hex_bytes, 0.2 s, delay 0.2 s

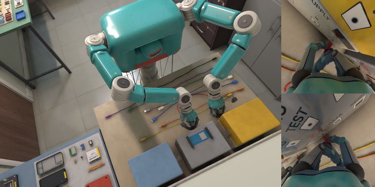R 153 980 275, 26 83 -49, -38 56 74, 0, tips 0 24 80, 8 0 122, 0 -5 96, -11 0 122. L 300 987 338, 24 83 -51, 35 -56 -75, 0, tips 0 -24 80, 10 0 121, 0 5 96, -9 0 121. Base. Camera 1021, -11 89 45, 99 13 0

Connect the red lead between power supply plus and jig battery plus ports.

7FC8087FC7F67ED7E5FFF8008008008008008008008008008008008008007F87FF80680E7E7FFF800800800800800800800800800800800800800800800
